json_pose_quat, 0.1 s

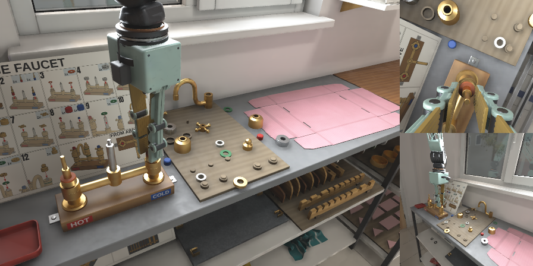R 614 444 905, 0 0 -100, -97 -26 0, 27. Camera 109 617 1303, 71 -42 -56, -48 -87 5
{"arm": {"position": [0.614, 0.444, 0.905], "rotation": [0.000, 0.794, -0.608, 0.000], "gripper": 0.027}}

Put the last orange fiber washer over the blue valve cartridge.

{"arm": {"gripper": 0.038}}
